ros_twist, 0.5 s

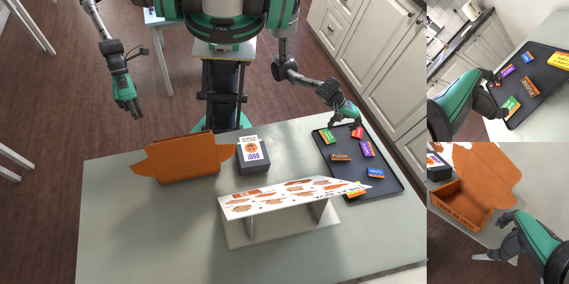R 399 -289 224, 2 1 -100, 92 39 2, 62, tips 15 8 125, 23 85 126, 6 86 125, -10 40 66, -22 39 60. L 343 495 128, 3 5 -100, 8 -100 -5, 65, tips 15 -7 124, 24 -87 126, 6 -87 125, -10 -40 66, -21 -39 59. Base. Camera 936 91 927, -51 -9 -86, -12 99 -4

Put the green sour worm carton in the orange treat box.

right_twist: {linear: {x: 0.000, y: 0.000, z: 0.000}, angular: {x: 0.00, y: 0.00, z: 0.00}}
right_gripper: {position: 0.062}
right_thumb: {thumb_x: 0.000, thumb_y: 0.000, thumb_z: 0.000}
right_index: {index_x: 0.000, index_y: 0.000, index_z: 0.000}
right_middle: {middle_x: 0.000, middle_y: 0.000, middle_z: 0.000}
right_ring: {ring_x: 0.000, ring_y: 0.000, ring_z: 0.000}
right_little: {little_x: 0.000, little_y: 0.000, little_z: 0.000}
left_twist: {linear: {x: -0.055, y: -0.023, z: -0.065}, angular: {x: -0.08, y: 0.03, z: 0.53}}
left_gripper: {position: 0.065}
left_thumb: {thumb_x: 0.000, thumb_y: 0.000, thumb_z: 0.000}
left_index: {index_x: 0.000, index_y: 0.000, index_z: 0.000}
left_middle: {middle_x: 0.000, middle_y: 0.000, middle_z: 0.000}
left_ring: {ring_x: 0.000, ring_y: 0.000, ring_z: 0.000}
left_little: {little_x: 0.000, little_y: 0.000, little_z: 0.000}
cmd_vel: {linear: {x: 0.000, y: 0.000}, angular: {z: 0.000}}
